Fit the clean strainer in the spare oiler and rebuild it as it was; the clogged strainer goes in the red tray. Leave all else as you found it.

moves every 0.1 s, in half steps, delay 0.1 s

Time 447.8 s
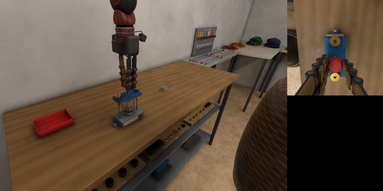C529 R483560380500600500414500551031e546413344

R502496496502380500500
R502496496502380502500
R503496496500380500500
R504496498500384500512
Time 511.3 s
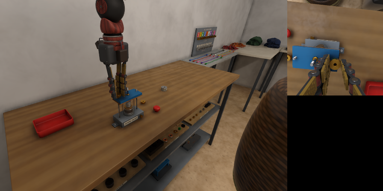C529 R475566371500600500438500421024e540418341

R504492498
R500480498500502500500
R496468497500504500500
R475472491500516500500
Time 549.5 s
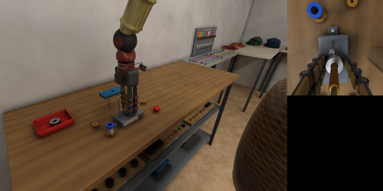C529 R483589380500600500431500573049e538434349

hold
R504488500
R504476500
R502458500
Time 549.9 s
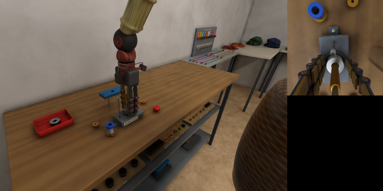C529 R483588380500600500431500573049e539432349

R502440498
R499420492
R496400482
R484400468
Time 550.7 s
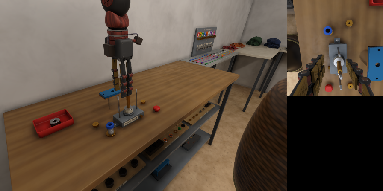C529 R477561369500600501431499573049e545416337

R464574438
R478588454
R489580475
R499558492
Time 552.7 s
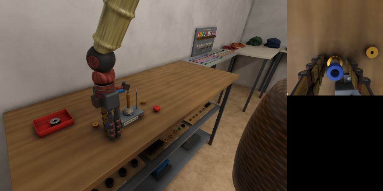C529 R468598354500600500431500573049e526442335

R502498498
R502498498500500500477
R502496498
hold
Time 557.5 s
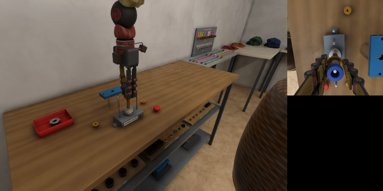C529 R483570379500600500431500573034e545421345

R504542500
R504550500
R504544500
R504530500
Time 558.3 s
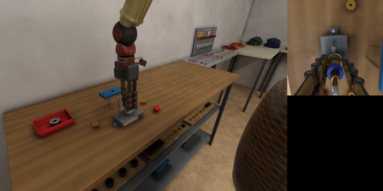C529 R483583379500600500431500573034e540430348

hold
hold
hold
hold
hold
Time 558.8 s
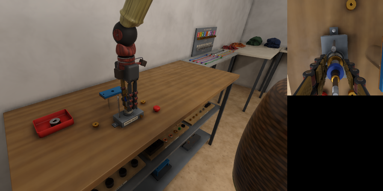C529 R484584379500600500431500573041e540430348

hold
hold
R502486498
R502468498
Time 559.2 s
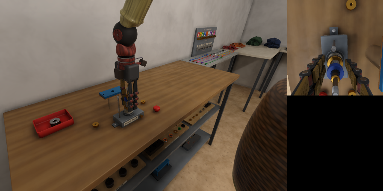C529 R483584379500600500431500573046e540430348

R502448500
R504430500
R500414502500500500524
R493402509
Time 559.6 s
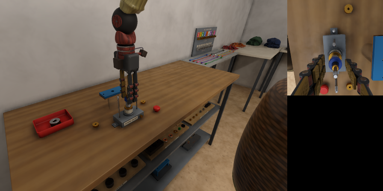C529 R483572379500600500431499573046e543423346

R481408522
R466426538
R452460552
R441492563
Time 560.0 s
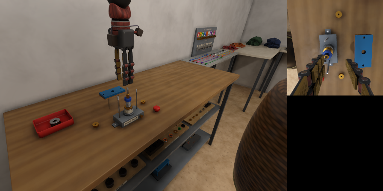C529 R478555385500600500431500573052e547415344

R439524564
R447552559
R461566543
R481566524
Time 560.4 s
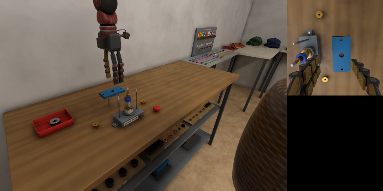C529 R464563399501600499431501573070e538428353

R495550509
R502528500
R504510498
hold
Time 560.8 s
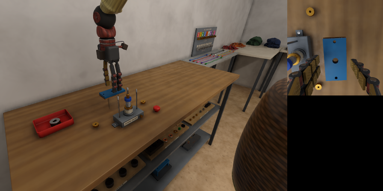C529 R462572401500600500431500573070e534437356

R502498500
hold
hold
R502512500
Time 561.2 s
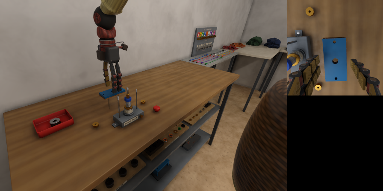C529 R462573401500600500431500573070e534437356

R502528500
R502538500
R502536500
R504528498
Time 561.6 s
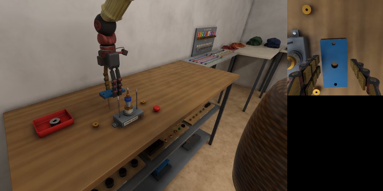C529 R462581401500600500431500573070e532443358

R504518498
R502506500
hold
hold
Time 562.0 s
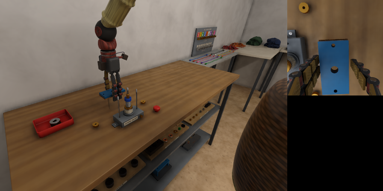C529 R462584401500600500431500573070e531445358

hold
R506496497
R506496497500500500476
hold
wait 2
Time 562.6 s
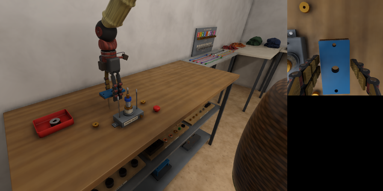C529 R463584401500600500431500573070e531445358

hold
hold
hold
hold
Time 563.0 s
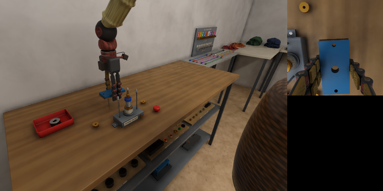C529 R462584401500600500431500573055e531445358

hold
hold
R504492498
R504468498
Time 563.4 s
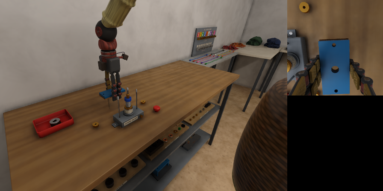C529 R462584401500600500431500573055e531445358

R504438498
R506404497
R511386491
R518378482
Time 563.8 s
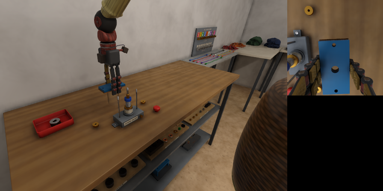C529 R463573401500600500431500573055e534436356

R529384472
R541394459
R554408445
R565434434
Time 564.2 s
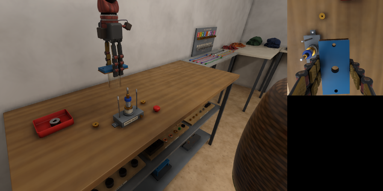C529 R468549395499600501431499573055e544419349

R568460431
R556492443
R538520463
R518542484
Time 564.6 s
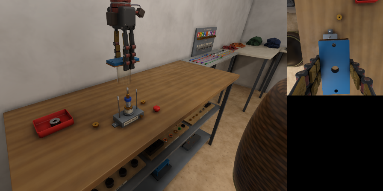C529 R481540381499600501431499573055e555406339

R505548495
R504550498
R504548498
R506548497
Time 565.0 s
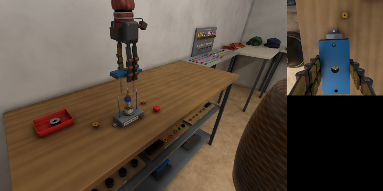C529 R483551379500600500431501573055e552410341

R506548497
R502548500
R502546500
R502534500
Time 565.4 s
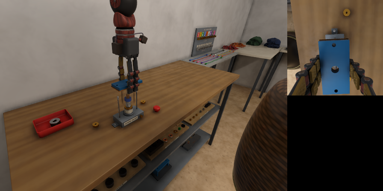C529 R483563379500600500431500573055e547417343

R504520500
R504506500
hold
hold
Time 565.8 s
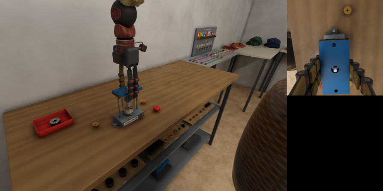C529 R483569379500600500431500573055e545420345

hold
hold
R502496500
R502498500500498500500
R502502498
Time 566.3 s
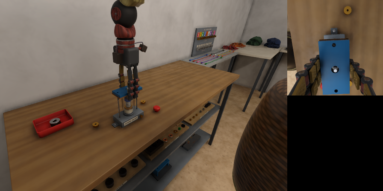C529 R483569379500600500431500573055e545420345

R502504498
R502506500
R502506500
R504506500
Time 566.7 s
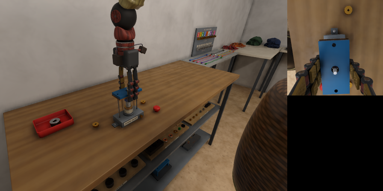C529 R483571379500600500431500572055e544422345

R504506500
R502510498
R502508498
R502506500
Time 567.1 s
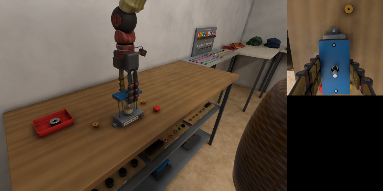C529 R483574379500600500431500572055e543423346

R502504500
R502504500
hold
R502498498
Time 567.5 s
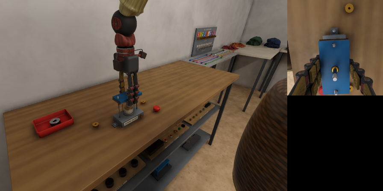C529 R483576379500600500431500572055e542425346

hold
hold
R502496500
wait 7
R504496500500500500511
hold
hold
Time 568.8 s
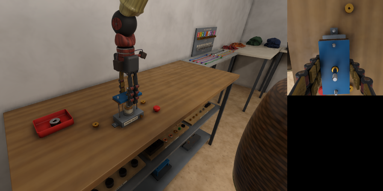C529 R483576379500600500431500572055e542425346

hold
hold
hold
R502494498
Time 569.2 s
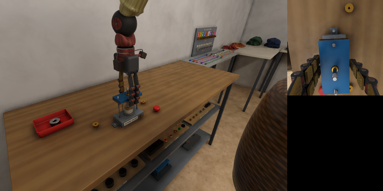C529 R483576380500600500431500572066e542425346

R502482498
R502468498
R504454498
R506448503500498500472
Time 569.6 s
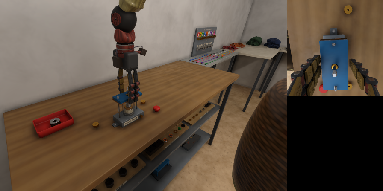C529 R483572379500600500431500572066e543423346

R515446522500490500500
R528454547500478500500
R542474580500462500500
R552500599500450498500
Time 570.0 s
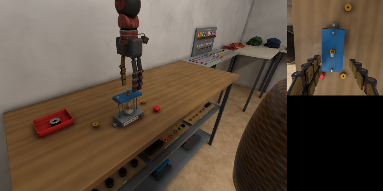C529 R487562387499600500422499563061e549416346

R554534600500444498500
R547564589502442500500
R536592564502442500500
R523604540502446500500
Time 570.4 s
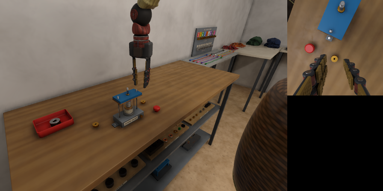C529 R498575409500600499402501520038e551426362

R512596519502460502500
R507574507502474502500
R504544500
R504520498
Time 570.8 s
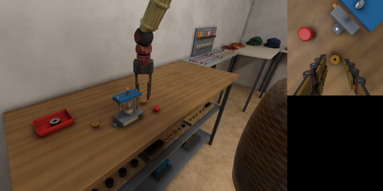C529 R499591412500600499400500499038e547437367

hold
hold
hold
hold
hold
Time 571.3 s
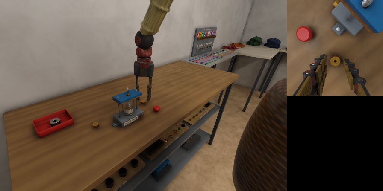C529 R499593411500600500400500499038e547439368

R502512500
R502524500
R502526500
R500514502
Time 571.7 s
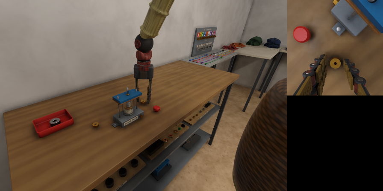C529 R499596411500600500400500499038e546441369

R504506498
R504498498
hold
hold
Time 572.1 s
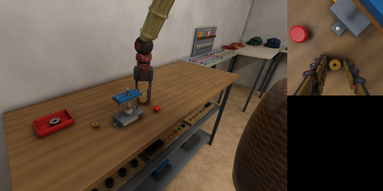C529 R499598411500600500400500499038e545443369

hold
R504496498500498500472
hold
hold
hold
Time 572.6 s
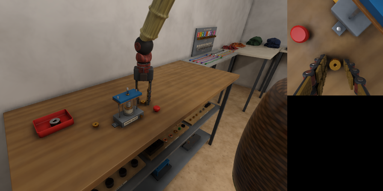C529 R499598411500600500400500498038e545443369

hold
hold
hold
hold
